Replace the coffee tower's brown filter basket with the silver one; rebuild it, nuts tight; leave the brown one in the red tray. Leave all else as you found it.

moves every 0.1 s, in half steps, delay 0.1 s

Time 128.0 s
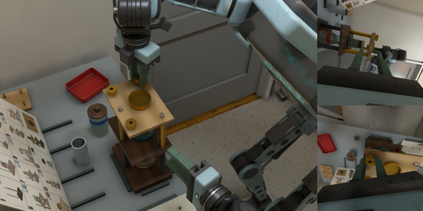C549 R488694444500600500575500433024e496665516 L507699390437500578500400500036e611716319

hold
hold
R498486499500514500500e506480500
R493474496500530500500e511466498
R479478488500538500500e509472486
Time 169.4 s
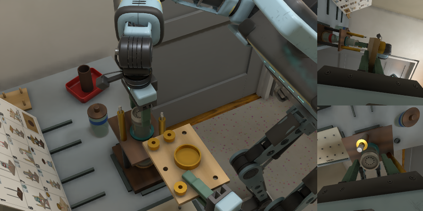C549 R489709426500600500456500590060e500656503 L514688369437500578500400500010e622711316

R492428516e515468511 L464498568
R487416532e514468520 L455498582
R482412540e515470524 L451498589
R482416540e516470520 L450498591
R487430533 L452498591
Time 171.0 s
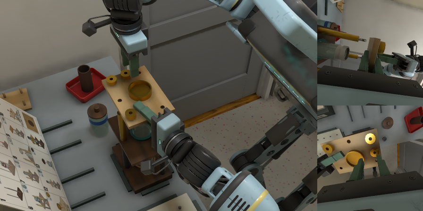C549 R483679437500600500456500590035e505644509 L488688418437500578500400500010e582700328

L500502500
L500506500
L499508502
L501508503
L502508501
L500508500
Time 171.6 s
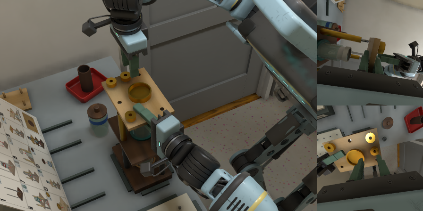C549 R483679437500600500456500590035e505644509 L487690418437500578500400500010e583702329

L500508500
L502508501
L502508501
L500506500
L499508502
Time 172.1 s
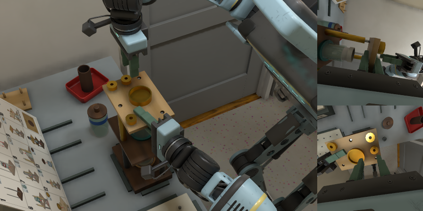C549 R483679437500600500456500590035e505644509 L488693418437500578500400500010e583705329

L499508502
L502508501
L502508501
R500500500 L502508501
L500508500
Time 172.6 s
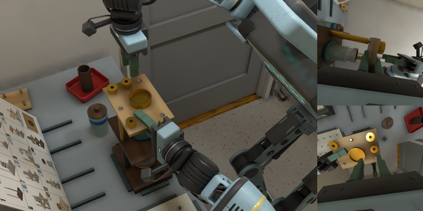C549 R483679437500600500456500590035e505644509 L488696418437500578500400500010e583707329

hold
hold
hold
L500502500497500501526
hold
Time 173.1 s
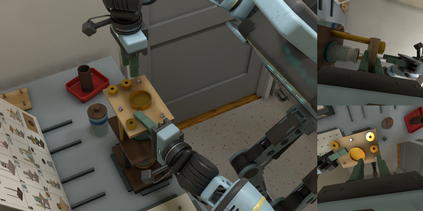C549 R483679437500600500456500590035e505644509 L487697418437500578500400500010e583709330

hold
hold
hold
hold
L510500491
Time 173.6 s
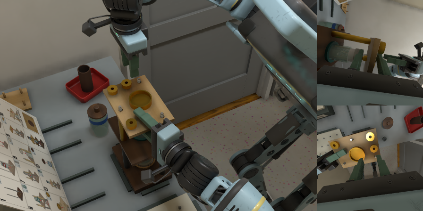C549 R483679437500600500456500590035e505644509 L487697417437500578500400501036e583709330

L524500472
L541500448
L555500432
L562500424
L562500424
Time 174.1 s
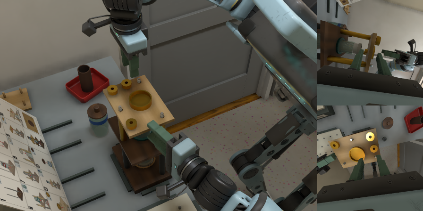C549 R483679437500600500456500590035e505644509 L499697403437500577500400501036e599713322

L554500434
L540500450e556508485
L523500470e532500492
L508498488
hold
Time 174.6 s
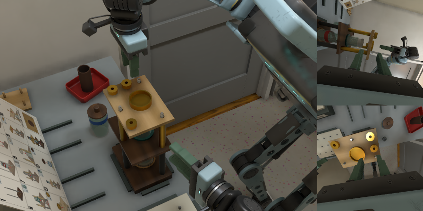C549 R484679437500600500456500590035e505644509 L509697391437500578500400501036e612715319

hold
hold
R498502499500474500500
R497506501500446500500
R497508503500424500500e492514504 L500502500
R495510503500408500500e492516504
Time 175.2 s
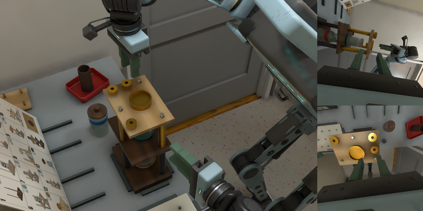C549 R483680437500600500433500574035e504647509 L509697391437500578500400501036e612715319

R495510503500400500500e489520501
R495512503500396500500e489522502
R495512503499396502500e489520501
R495512503499396502500e491518501
R497512503500398500500
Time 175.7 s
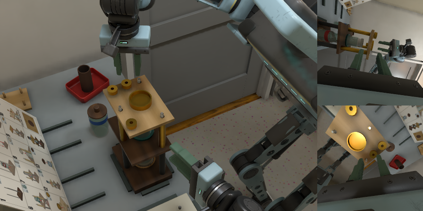C549 R482683438500600500401500487035e501652510 L509697391437500578500400501036e612716319

R497510503500398500500
R495512503502396501500e492520499
R495512503502396501500e494516500
R495512503500396500500e498506506
R495512503500398500500e501500509
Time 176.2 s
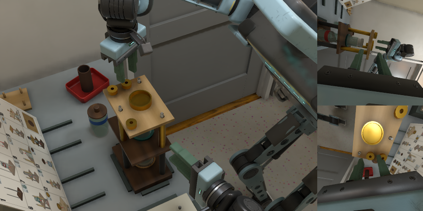C549 R481687439500600500456501410035e499657510 L509697391437500578500400501036e612716319

R495510503499400502500e498504506
R497510503500406500500e495512503
R497508503500424500500e497508503 L500500500
R497506501500446500500e503494505
R498502499500472500500
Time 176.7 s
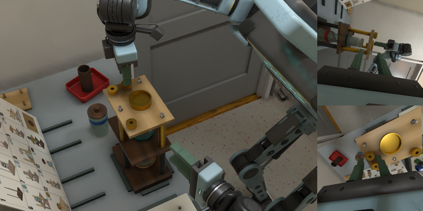C549 R480689439500600500533500406035e498658511 L509697391437500578500400501036e612716319

R500500500
hold
hold
R502514501
R502526501
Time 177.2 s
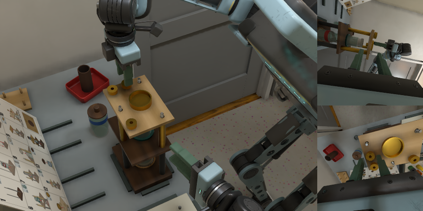C549 R479690439500600500544500410035e499657511 L509697391437500578500400501036e612715319

R502530501
R502526501e499504508
R500514500e501500504
hold
R500500500500500500484
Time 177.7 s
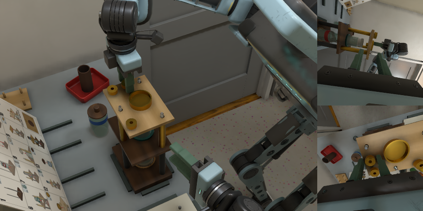C549 R480696440500600500544500410035e498660513 L509697391437500578500400501036e612715319

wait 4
R500500500500500500492
hold
hold
R502476501
R506454502
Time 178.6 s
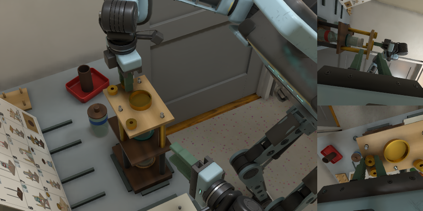C549 R480695440500600500544500410024e498659512 L509697391437500578500400501036e612716319

R520450509
R534460518
R539476522
R538490519e506490525
R524498510
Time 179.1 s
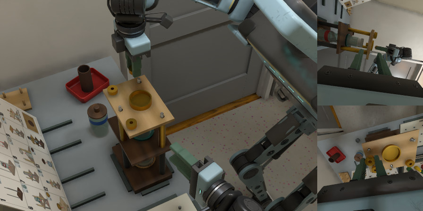C549 R487685443500600500544500410024e500655516 L509697391437500578500400501036e612715319

R507500504
hold
hold
hold
R499504497
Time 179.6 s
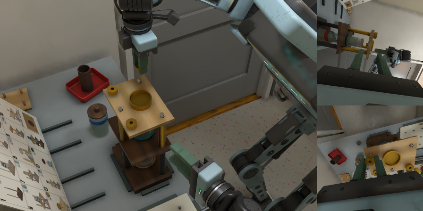C549 R489685444500600500544500410024e500654517 L509697391437500578500400501036e612715319

R497508497
R494510498
R496510499
R496510499
R496510499
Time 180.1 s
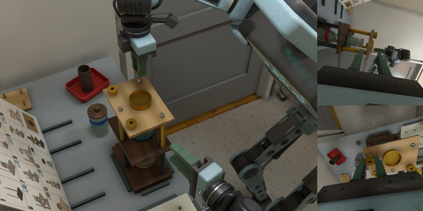C549 R488687444500600500544500410024e500656517 L509697391437500578500400501036e612715319

R496510499
R499510497
R501510498
R500510500
R499510502
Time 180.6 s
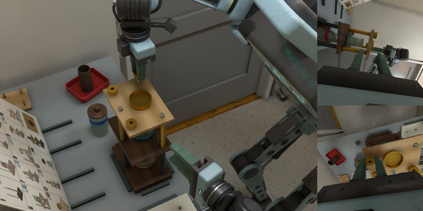C549 R488690444500600500544500410024e499657517 L509697391437500578500400501036e612715319

R500510500500496500500
R500510500500474500500
R500508500500450500500e497508501
R500508500500442500500e497508501
R500506500500444500500e497508501
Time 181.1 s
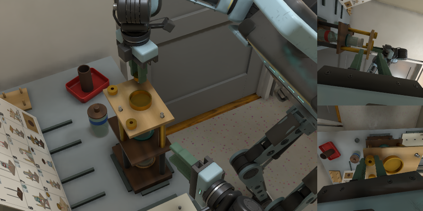C549 R488693444500600500570500428024e498660517 L509697391437500578500400501036e612716319

R500508500500466500500
R500510500
hold
R500502500500500500500
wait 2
R500504500500550500490
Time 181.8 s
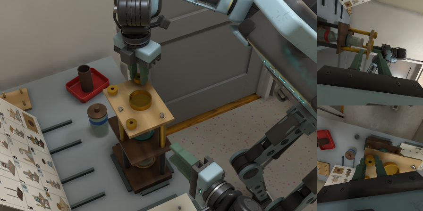C549 R488694444500600500580500440024e498661518 L509697391437500578500400501036e612715319

R500504500500598500500e505488504
R500504500500616500500
R500504500498618499500e507482504
R501504498498618499500
R501504498500618500500e508482503
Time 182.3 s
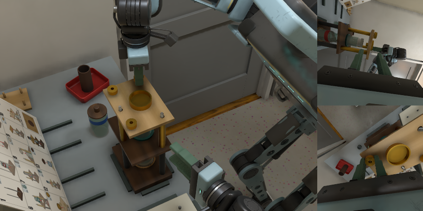C549 R488694444500600500490500400024e499657518 L509697391437500578501400501036e612715319

R501504498500618500500
R501504498498620499500e509482505
R501504498498620499500
R501504498500618500500e510480501
R499504497498618499500
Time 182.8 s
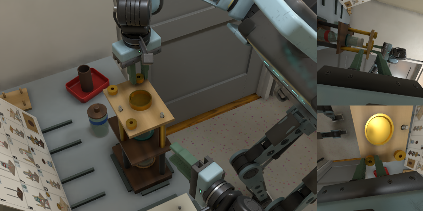C549 R488694444500600500411500455024e501653519 L509697391437500578500400501036e612716319

R499504497498618499500e512478502
R499504497500618500500
R499504497500618500500e513478500
R499504497498618499500
R499504497500618500500e515476499
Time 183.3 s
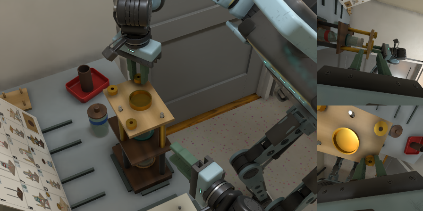C549 R488695444500600500427500569024e505646519 L509697391437500578501400501036e612716319

R499504497500616500500
R499504497498616499500e515476499
R499504497498618499500
R499504497498618499500e519472494
R499504497498618499500
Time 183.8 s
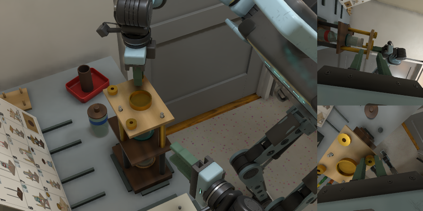C549 R488695444500600500529500596024e510638518 L509697391437500578501400501036e612716319

R499504497498610499500
R499504497498568499500
hold
R499504497498504499500
hold
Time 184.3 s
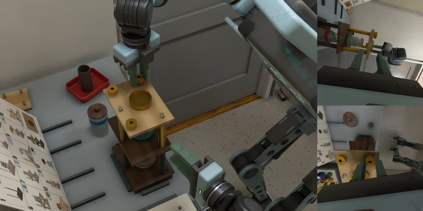C549 R488695444500600501573500568024e512636517 L509697391437500578501400501036e612716319

R500500500500500500500
hold
hold
hold
R501502498498450499510e467546510
R501504498500400500508e451570513
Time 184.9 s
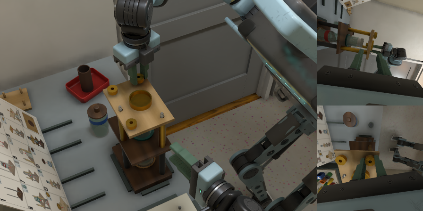C549 R488695444500600500562500578028e509639519 L509697391437500578501400501036e612716319

R498504499500384500500
R498500499500382500500
R500500500500382500500e487524502
R500502500500382500500
R500500500500382500500e489520501
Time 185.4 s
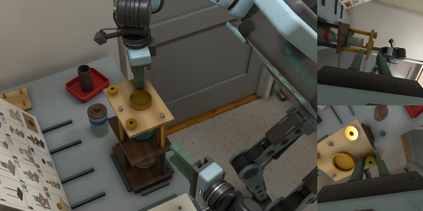C549 R488695444500600500467500594032e504649519 L509697391437500578500400501036e612716319

R500500500500382500500
R500500500500384500500e492518499
R500502500499384502500
R500500500499382502500
R500500500500382500500e492516497
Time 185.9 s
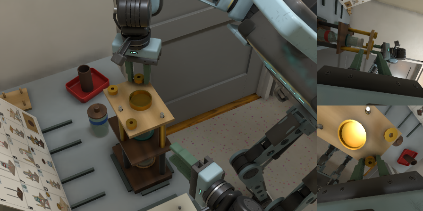C549 R488695444500600500401500511032e501654519 L509697391437500578500400501036e612716319

R499502502502382501500
R500500500502382501500
R500500500500384500500e493516496
R500500500500384500500
R500500500500382500500e496514501
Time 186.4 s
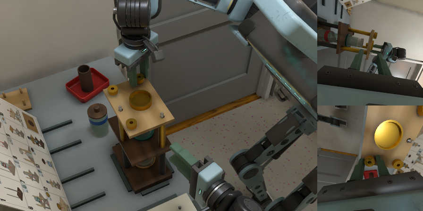C549 R488695444500600500447500416032e498660518 L509697391437500578500400501036e612715319

R500502500500382500500
R500500500499382502500
R500500500500390500487e496512494
R500500500500432500500
R500500500
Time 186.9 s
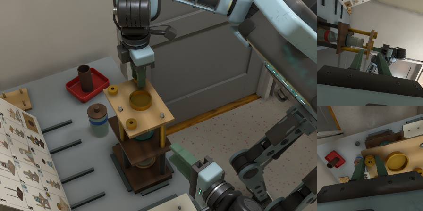C549 R488695444500600500547500412026e497664517 L509697391437500578500400501036e612716319

hold
R500500500500508500500e502494501
R500500500500550500500e510472508
R500498500500594500490
R500498500500614500500e509474503
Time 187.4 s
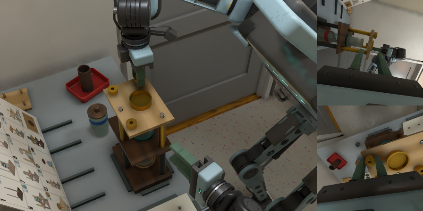C549 R488695444500600500516500401026e498660518 L509697391437500578501400501036e612715319

R500498500500618500500
R501498498500618500500e509478503
R501498498500616500500
R501498498500610500500
R501498498498606499500
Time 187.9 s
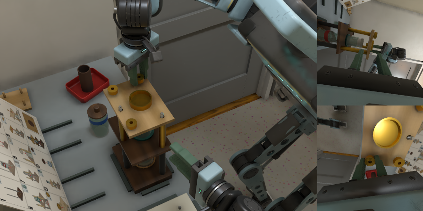C549 R488695444500600500419500441026e500655519 L509697391437500578500400501036e612716319

R499498497498608499500
R499498496500614500500
R499498496500616500500e510480501
R499498497498616499500
R499498496498618499500e512476502
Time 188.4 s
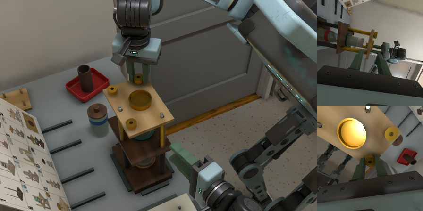C549 R488695444500600501406500533026e502652519 L509697392437500578500400501036e612716319

R499498496498618499500
R499498497498618499500e513476500
R499498497498618499500
R499498497498618499500e515476499
R499498497498618499500
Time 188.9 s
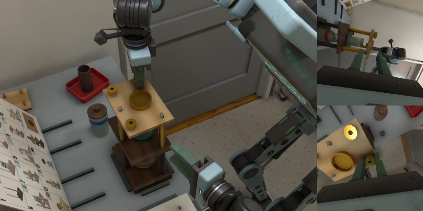C549 R488695444501600501500499600026e506645519 L509697391437500578500400501036e612716319

R499498497497616501500e515476499
R499498497499616502500
R499498497500582500500e514480496
R498498499498534499500
hold
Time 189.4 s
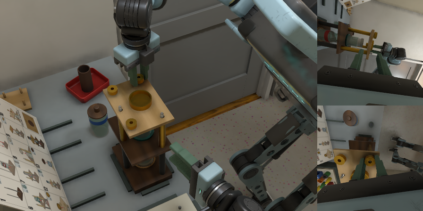C549 R488695444501600500573499569026e509640518 L509697391437500578500400501036e612716319

hold
R498498499499450502510e477534505
R498498499499400502506
R497500501500382500500
R500500500500382500500
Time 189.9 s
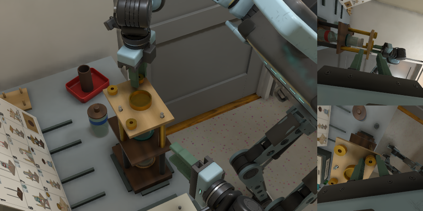C549 R488695444500600500522500597032e504647519 L509697391437500578500400501036e612716319

R502502501500382500500e487522500
R500502500500382500500
R500500500500382500500e490520499
R500500500500384500500
R500500500499384502500e492518499
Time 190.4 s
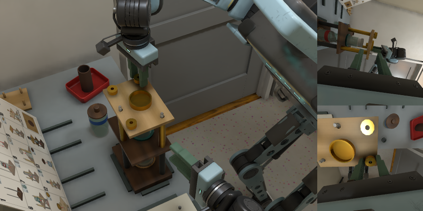C549 R488695444501600500429501571032e502652519 L509697391437500578500400501036e612716319

R500502500501382503500
R500500500502382501500e493516496
R500500500500382500500
R500500500500382500500e492516497
R499502502500382500500
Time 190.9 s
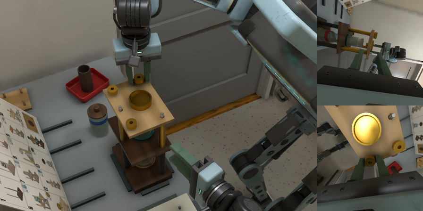C549 R488695444500600500406500467032e499658518 L509697391437500578500400501036e612716319

R500500500500384500500e493518496
R500500500500384500500
R500500500499382502500e495512496
R500500500499382502500
R500500500500382500500e496512494
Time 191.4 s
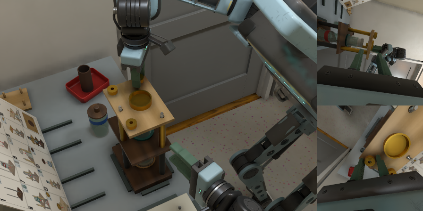C549 R488695444500600500489500401032e497662518 L509697391437500578501400501036e612715319

R500502500500390500487
R500500500500432500500
hold
hold
R500500500500508500500e503490503
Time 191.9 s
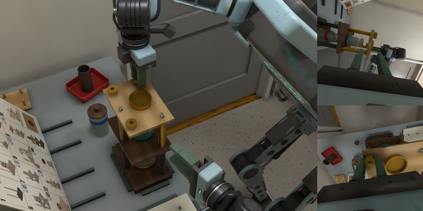C549 R488695444500600500550500414024e496665517 L509697391437500578500400501036e612716319

R500500500500550500493e510470508
R500500500500594500500
R500500500500614500500e509476505
R501500498500618500500
R501500498500618500500e508482503
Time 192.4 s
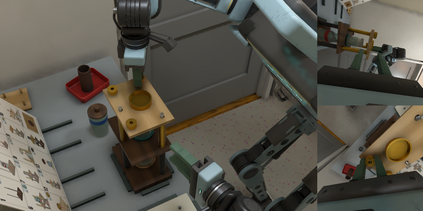C549 R488695444500600500482500402024e498660518 L509697391437500578500400501036e612716319

R501500498500616500500
R501500498500610500500e508480501
R501500498500606500500
R501500498500608500500
R501500498498612499500
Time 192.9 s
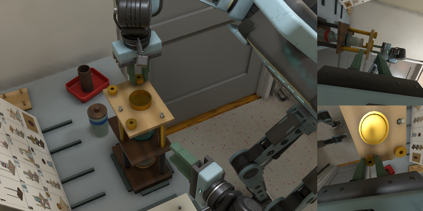C549 R488695444500600500405500468024e500655519 L509697391437500578501400501036e612716319

R501500498498616499500
R499500497500618500500e508482501
R499500497498618499500
R499500497498618499500e512478502
R499500497498618499500
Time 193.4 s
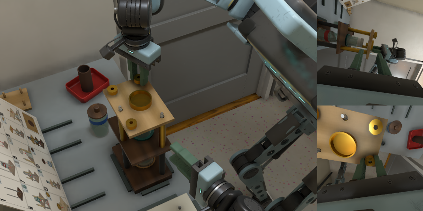C549 R488696444500600500438500578024e503650519 L509697391437500578500400501036e612716319

R499500497498618499500e513478500
R499498497498618499500
R499498497498618499500e515474499
R499498497498616499500
R499498497498616499500
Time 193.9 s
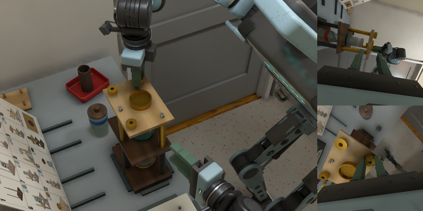C549 R488696444500600501533499594024e506645519 L509697391437500578501400501036e612716319

R499498497498582499500e513482500
R499498497498534499500
hold
hold
R501498498497450501510
